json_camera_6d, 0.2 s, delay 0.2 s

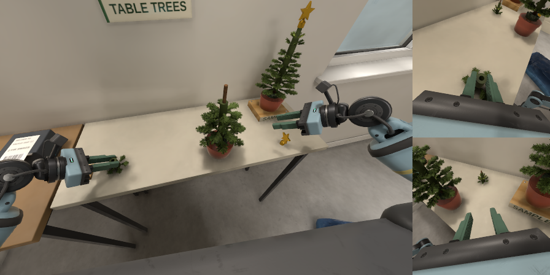R 253 -55 506, -68 4 73, 54 -65 54, 40. L -318 81 493, 61 -2 79, 65 58 -49, 22. Base. Head -8 50. Camera 1272, 0 -64 -77
{"right": {"position": [0.253, -0.055, 0.506], "rotation": [-0.502, -0.758, -0.417, 0.538, -0.651, 0.536], "gripper": 0.040}, "left": {"position": [-0.318, 0.081, 0.493], "rotation": [0.450, -0.816, -0.363, 0.653, 0.578, -0.490], "gripper": 0.022}, "base": [0.000, 0.000, 0.000], "head": [-0.138, 0.872]}

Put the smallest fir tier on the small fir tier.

{"right": {"position": [0.189, -0.116, 0.508], "rotation": [-0.591, -0.730, -0.343, 0.529, -0.672, 0.518], "gripper": 0.040}, "left": {"position": [-0.259, 0.033, 0.453], "rotation": [0.459, -0.808, -0.369, 0.636, 0.589, -0.499], "gripper": 0.017}, "base": [0.000, 0.000, 0.000], "head": [-0.138, 0.872]}
